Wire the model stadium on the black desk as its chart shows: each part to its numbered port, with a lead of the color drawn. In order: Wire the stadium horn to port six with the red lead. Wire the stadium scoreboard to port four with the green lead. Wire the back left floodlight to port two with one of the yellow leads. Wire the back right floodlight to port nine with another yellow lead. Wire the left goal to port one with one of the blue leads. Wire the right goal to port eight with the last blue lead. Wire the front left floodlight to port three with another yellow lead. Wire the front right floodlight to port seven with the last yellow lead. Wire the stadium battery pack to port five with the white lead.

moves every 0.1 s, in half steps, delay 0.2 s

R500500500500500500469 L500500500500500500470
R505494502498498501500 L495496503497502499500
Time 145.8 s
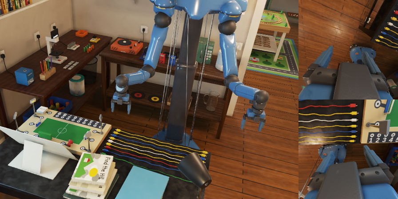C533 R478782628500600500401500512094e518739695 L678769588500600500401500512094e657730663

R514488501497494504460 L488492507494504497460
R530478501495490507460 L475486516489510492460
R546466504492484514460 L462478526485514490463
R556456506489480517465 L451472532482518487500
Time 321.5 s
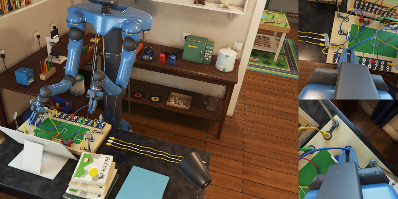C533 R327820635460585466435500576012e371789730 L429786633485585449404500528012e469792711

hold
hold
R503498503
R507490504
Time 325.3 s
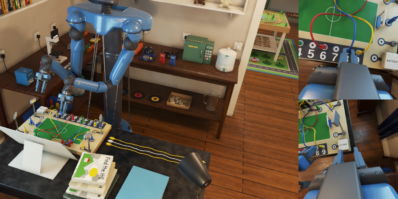C533 R328791685485584448404500528035e375797759 L372816659485585449404500528012e451789721

L498518501
L498522501
L498524501
L498526501
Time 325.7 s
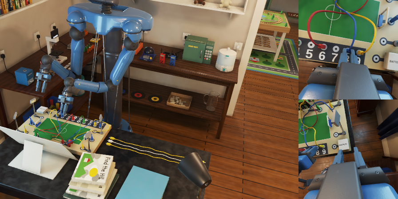C533 R328790686484584448404500528035e375796759 L372818659485584448404500528012e451789722

L498524501
hold
hold
L498514501
L498508501
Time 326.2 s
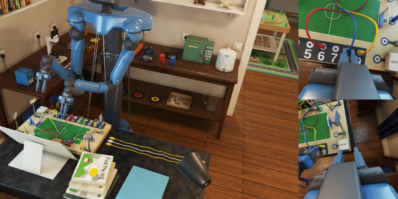C533 R328790686484584448404500528035e375796759 L372820659485584448404500528012e452789722

L498502501
L498498501
L498496501
hold
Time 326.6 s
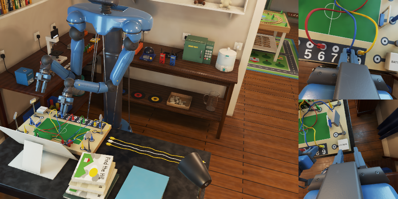C533 R328791685485584448404500528035e375797759 L372819659485585449404500528012e451789721

hold
L498496501500500500510
hold
hold
hold
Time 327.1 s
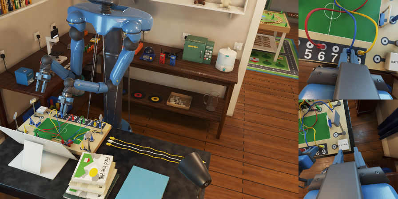C533 R328790685485584448404500528035e375797759 L372819659486585450404501528012e451789721

hold
hold
L501496504
L502488506
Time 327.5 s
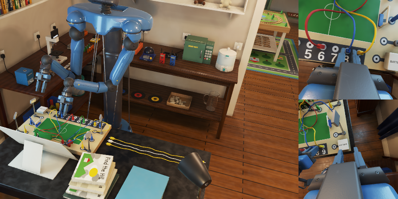C533 R328790685485584448404500528035e375797759 L372819659485585449404500528022e451789721

L504476513
L506462521
L511452524500500500507
L516450520
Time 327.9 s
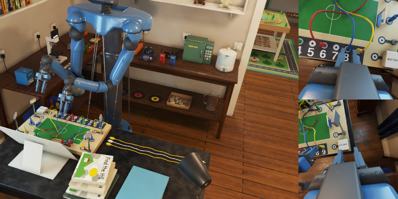C533 R328791685485584448404500528035e375797759 L373814662485585449404500528022e451789722

L525454516500500500513
L534460509
L540466503
L544468500498500501500
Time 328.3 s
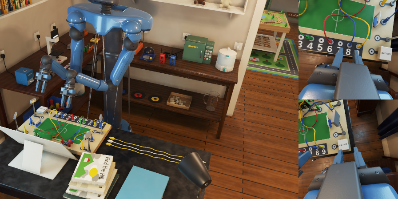C533 R328791685485584448404500528035e375797759 L378803666485585449404500529035e452790723

L546468499
L544468502499500502500
L544468500
L542470500498500501500
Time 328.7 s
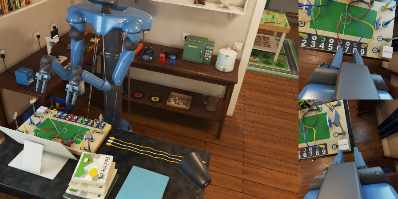C533 R328791685485584448404500528035e375797759 L388796666483584449404499529035e457792724

L535476500
L525484499
L512490499
L504494499
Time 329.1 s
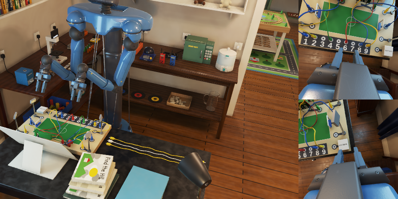C533 R328790685485584448404500528035e375797759 L395791666483584448404499529035e460793724

hold
hold
hold
L501500502 B500502500
B500506500
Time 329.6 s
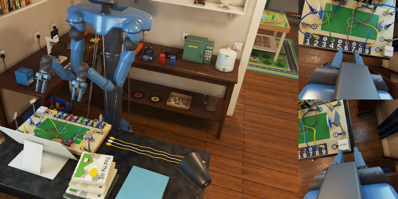C533 R328791685485584448404500528035e375797759 L396790666483584448404499529035e460793724

B500513500
B500520500
B500526500
B500532499
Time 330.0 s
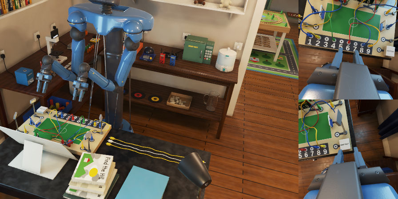C533 R332791684485584448404500528035e380797758 L400790665484584448404499529035e465793723

B500538499
B499544499
B499549499
B500553499
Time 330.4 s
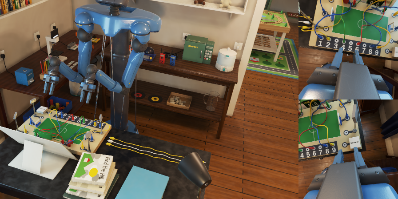C533 R348791680485584448404500528035e395797754 L416791660483584448404499529035e481793718

B500557500
B500560499
B500563499
B499565499
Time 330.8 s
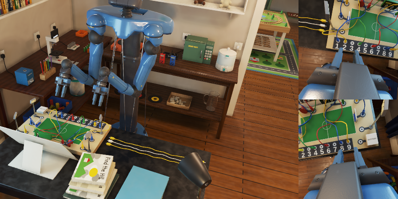C533 R372791673484584448404500528035e419797747 L440790653483584448404499529035e505793711

B499567499
B500567499
B500567499
B499567499
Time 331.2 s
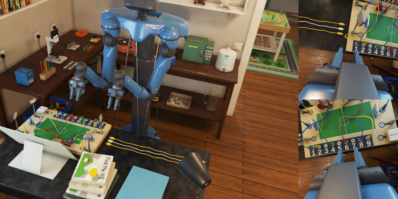C533 R400790665484584448404500529035e447797739 L468790645483584448405499530035e533793703

L498500501498500501500 B499566499
B500563499
B500560499
B500557499
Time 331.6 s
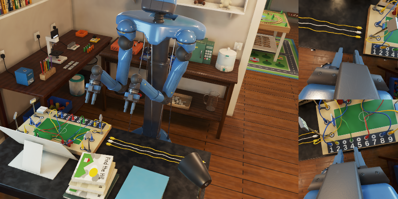C533 R428790658484584448404500529035e475797731 L495790637482583447405499530035e561793695

B500554499
B500549499
B499544500
L498500501 B499538500
